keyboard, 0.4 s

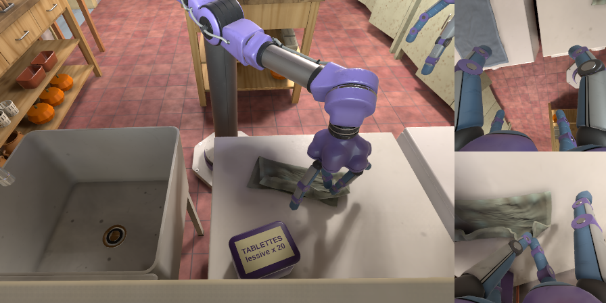R 245 579 355, 9 99 -13, 45 -16 -88, 0, tips 0 -8 183, 123 0 175, 0 10 184, -116 0 177. L 556 355 604, 14 99 -3, -82 10 -56, 195, tips 0 110 179, 110 0 179, 0 -110 179, -110 0 179. Camera 643, -3 77 64, 100 4 0

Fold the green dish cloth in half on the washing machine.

R> a7 r8 w7 i2 e14
